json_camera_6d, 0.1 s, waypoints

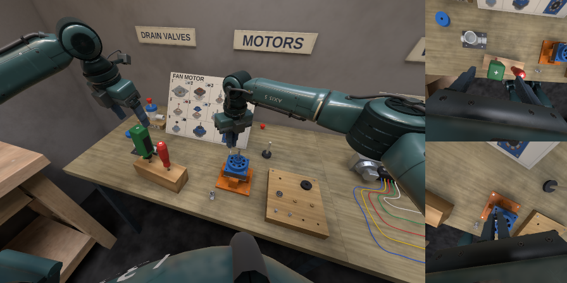R 65 7 556, 0 75 66, 93 -25 28, 8. L -233 -67 465, 9 61 79, 90 29 -33, 85. Base. Head 10 41. Camera 517, 0 -75 -66
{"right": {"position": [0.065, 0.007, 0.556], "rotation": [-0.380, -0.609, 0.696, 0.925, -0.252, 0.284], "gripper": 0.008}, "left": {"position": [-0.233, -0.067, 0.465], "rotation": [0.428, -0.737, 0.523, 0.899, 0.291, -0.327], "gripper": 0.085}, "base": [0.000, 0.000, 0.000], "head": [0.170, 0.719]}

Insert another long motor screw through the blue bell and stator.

{"right": {"position": [0.065, 0.015, 0.561], "rotation": [-0.375, -0.607, 0.700, 0.927, -0.245, 0.284], "gripper": 0.000}, "left": {"position": [-0.233, -0.067, 0.464], "rotation": [0.422, -0.736, 0.529, 0.902, 0.286, -0.323], "gripper": 0.085}, "base": [0.000, 0.000, 0.000], "head": [0.167, 0.720]}
